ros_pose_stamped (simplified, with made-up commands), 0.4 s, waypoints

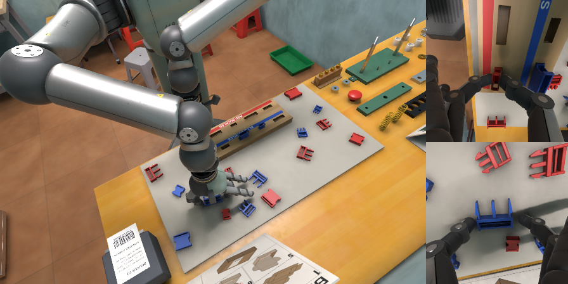R 580 -186 26, 1 1 -100, 25 97 1, 60, tips 0 -40 145, 23 100 131, 0 37 146, -23 102 129. L 388 -137 58, 3 -6 -100, 100 0 3, 4, tips 0 10 143, 23 -85 142, 0 -11 146, -23 -78 145. Base. Camera 841 -244 646, -56 20 -80, 48 87 -12
right_pose: {position: {x: 0.5798, y: -0.1861, z: 0.0262}, orientation: {x: 0.128, y: 0.992, z: 0.003, w: 0.002}}
right_gripper: {position: 0.0598}
right_thumb: {thumb_x: 0.0000, thumb_y: -0.0401, thumb_z: 0.1446}
right_index: {index_x: 0.0230, index_y: 0.1005, index_z: 0.1311}
right_middle: {middle_x: 0.0000, middle_y: 0.0374, middle_z: 0.1464}
right_ring: {ring_x: -0.0230, ring_y: 0.1024, ring_z: 0.1294}
left_pose: {position: {x: 0.3885, y: -0.1368, z: 0.0576}, orientation: {x: 0.706, y: 0.707, z: -0.010, w: 0.031}}
left_gripper: {position: 0.0036}
left_thumb: {thumb_x: 0.0000, thumb_y: 0.0101, thumb_z: 0.1433}
left_index: {index_x: 0.0230, index_y: -0.0848, index_z: 0.1425}
left_middle: {middle_x: 0.0000, middle_y: -0.0111, middle_z: 0.1462}
left_ring: {ring_x: -0.0230, ring_y: -0.0780, ring_z: 0.1454}
base: {forward: 0.0000, left: 0.0000, turn_left: 0.000}

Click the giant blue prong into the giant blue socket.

right_pose: {position: {x: 0.5800, y: -0.1865, z: 0.0250}, orientation: {x: 0.135, y: 0.991, z: -0.001, w: 0.002}}
right_gripper: {position: 0.0530}
right_thumb: {thumb_x: 0.0000, thumb_y: -0.0352, thumb_z: 0.1447}
right_index: {index_x: 0.0230, index_y: 0.1032, index_z: 0.1285}
right_middle: {middle_x: 0.0000, middle_y: 0.0322, middle_z: 0.1464}
right_ring: {ring_x: -0.0230, ring_y: 0.1026, ring_z: 0.1297}
left_pose: {position: {x: 0.3897, y: -0.1371, z: 0.0561}, orientation: {x: 0.705, y: 0.708, z: -0.025, w: -0.001}}
left_gripper: {position: 0.0000}
left_thumb: {thumb_x: 0.0000, thumb_y: -0.0172, thumb_z: 0.1259}
left_index: {index_x: 0.0230, index_y: -0.0847, index_z: 0.1426}
left_middle: {middle_x: 0.0000, middle_y: 0.0335, middle_z: 0.1133}
left_ring: {ring_x: -0.0230, ring_y: -0.0779, ring_z: 0.1455}
base: {forward: -0.0002, left: -0.0004, turn_left: 0.000}
